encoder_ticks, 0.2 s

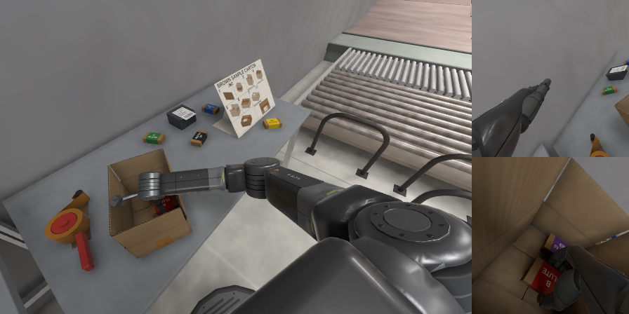R joints 55 11 -77 77 27 -77 73, 514 3 37, -13 1 -99, 99 -10 -13, 60, tips 15 9 125, 21 83 125, 4 85 125, -13 84 122, -27 86 109. L joints 51 66 -30 121 50 -62 37, 516 292 401, 49 -9 -87, -86 15 -50, 24, tips 56 -104 74, 23 -137 104, 4 -148 107, -16 -136 106, -36 -113 96. Torso joints 339. Base. Head -32 46. Camera 67 -40 671, 58 -37 -73, -53 -85 1
2677,2172,1169,2923,2351,1175,2883,60,15,9,125,21,83,125,4,85,125,-13,84,122,-27,86,109,2628,2803,1708,3429,2612,1348,2474,24,56,-104,74,23,-137,104,4,-148,107,-16,-136,106,-36,-113,96,339,0,0,2048,1683,2572

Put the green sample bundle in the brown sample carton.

2684,2176,1174,2938,2357,1159,2881,61,15,7,125,21,87,125,4,88,125,-13,87,122,-27,89,109,2628,2803,1708,3429,2612,1348,2474,24,57,-104,74,23,-137,104,4,-148,107,-16,-136,106,-36,-114,95,339,0,0,2048,1685,2571
